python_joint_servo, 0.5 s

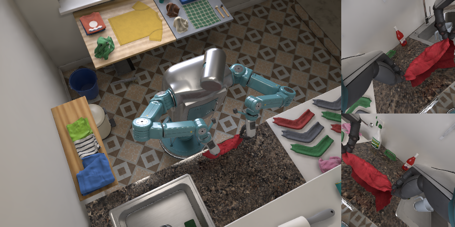R joints 143 42 -109 126 92 -63 81, 420 -97 1177, -5 17 -98, 99 15 -2, 0, tips 15 36 125, 21 48 125, 8 48 125. L joints 101 37 -61 127 77 -100 82, 413 91 1178, -4 -17 -98, -99 10 2, 0, tips 16 -36 125, 21 -49 125, 6 -47 125. Torso joints 321. Base. Camera 661 -498 2539, -36 18 -92, 40 92 3
right.servo_j([2.489, 0.737, -1.904, 2.197, 1.602, -1.102, 1.409])
right.gripper.move(0.000)
right.move_thumb(0.015, 0.036, 0.125)
right.move_index(0.021, 0.048, 0.125)
right.move_middle(0.008, 0.048, 0.125)
left.servo_j([1.763, 0.652, -1.069, 2.215, 1.341, -1.739, 1.433])
left.gripper.move(0.000)
left.move_thumb(0.016, -0.036, 0.125)
left.move_index(0.021, -0.049, 0.125)
left.move_middle(0.006, -0.047, 0.125)
torso.move(0.321)
base.move(0.000, 0.000, 0.000)

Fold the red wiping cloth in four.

right.servo_j([2.469, 0.759, -1.908, 2.304, 1.774, -1.130, 1.401])
right.move_thumb(0.018, 0.065, 0.112)
right.move_index(0.019, 0.031, 0.116)
right.move_middle(0.005, 0.040, 0.120)
left.servo_j([1.695, 0.661, -1.054, 2.323, 1.530, -1.768, 1.552])
left.move_thumb(0.018, -0.065, 0.112)
left.move_index(0.019, -0.031, 0.116)
left.move_middle(0.005, -0.039, 0.121)
